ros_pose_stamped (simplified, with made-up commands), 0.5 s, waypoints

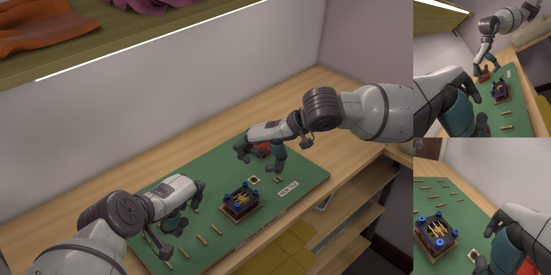R 642 -102 79, 6 10 -99, 92 38 9, 26, tips 24 26 134, 25 90 136, 8 55 93. L 593 170 136, 12 -32 -94, -31 89 -34, 10, tips 24 -37 133, 26 -81 135, 9 -54 93. Base. Camera 135 471 799, 61 -48 -63, -64 -77 -3
right_pose: {position: {x: 0.6424, y: -0.1016, z: 0.0792}, orientation: {x: -0.555, y: -0.830, z: -0.055, w: 0.003}}
right_gripper: {position: 0.0258}
right_thumb: {thumb_x: 0.0238, thumb_y: 0.0262, thumb_z: 0.1338}
right_index: {index_x: 0.0246, index_y: 0.0904, index_z: 0.1357}
right_middle: {middle_x: 0.0085, middle_y: 0.0546, middle_z: 0.0932}
left_pose: {position: {x: 0.5935, y: 0.1700, z: 0.1363}, orientation: {x: -0.164, y: 0.971, z: -0.172, w: 0.032}}
left_gripper: {position: 0.0101}
left_thumb: {thumb_x: 0.0240, thumb_y: -0.0370, thumb_z: 0.1329}
left_index: {index_x: 0.0261, index_y: -0.0806, index_z: 0.1347}
left_middle: {middle_x: 0.0088, middle_y: -0.0543, middle_z: 0.0929}
base: {forward: 0.0000, left: 0.0000, turn_left: 0.000}

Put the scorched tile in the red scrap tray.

right_pose: {position: {x: 0.6535, y: -0.1006, z: 0.0469}, orientation: {x: -0.708, y: -0.706, z: -0.007, w: -0.010}}
right_gripper: {position: 0.0227}
right_thumb: {thumb_x: 0.0241, thumb_y: 0.0287, thumb_z: 0.1329}
right_index: {index_x: 0.0246, index_y: 0.0881, index_z: 0.1348}
right_middle: {middle_x: 0.0085, middle_y: 0.0541, middle_z: 0.0931}
left_pose: {position: {x: 0.5935, y: 0.1700, z: 0.1360}, orientation: {x: -0.164, y: 0.971, z: -0.172, w: 0.032}}
left_gripper: {position: 0.0102}
left_thumb: {thumb_x: 0.0244, thumb_y: -0.0365, thumb_z: 0.1329}
left_middle: {middle_x: 0.0088, middle_y: -0.0543, middle_z: 0.0930}
